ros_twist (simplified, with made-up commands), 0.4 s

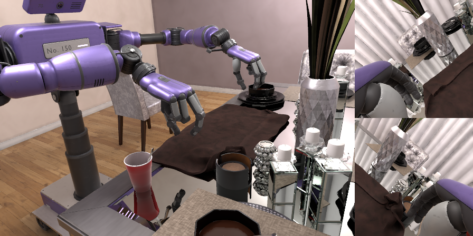R 888 -49 164, 19 1 -98, 97 12 19, 55, tips 26 41 218, 42 122 219, 11 122 219, -17 71 116, -38 69 104. L 888 613 165, 20 1 -98, -97 11 -20, 54, tips 26 -42 218, 41 -122 220, 11 -122 220, -17 -70 116, -38 -68 104. Camera 1415 -779 568, -57 74 -37, 81 58 -8

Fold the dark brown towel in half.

right_twist: {linear: {x: -0.180, y: -0.052, z: -0.087}, angular: {x: 0.02, y: 0.36, z: -0.11}}
right_gripper: {position: 0.055}
right_thumb: {thumb_x: 0.000, thumb_y: 0.000, thumb_z: 0.000}
right_index: {index_x: 0.000, index_y: 0.000, index_z: 0.000}
right_middle: {middle_x: 0.000, middle_y: 0.000, middle_z: 0.000}
right_ring: {ring_x: 0.000, ring_y: 0.000, ring_z: 0.000}
right_little: {little_x: 0.000, little_y: 0.000, little_z: 0.000}
left_twist: {linear: {x: -0.184, y: 0.086, z: -0.079}, angular: {x: -0.01, y: 0.38, z: 0.10}}
left_gripper: {position: 0.055}
left_thumb: {thumb_x: 0.000, thumb_y: 0.000, thumb_z: 0.000}
left_index: {index_x: 0.000, index_y: 0.000, index_z: 0.000}
left_middle: {middle_x: 0.000, middle_y: 0.000, middle_z: 0.000}
left_ring: {ring_x: 0.000, ring_y: 0.000, ring_z: 0.000}
left_little: {little_x: 0.000, little_y: 0.000, little_z: 0.000}
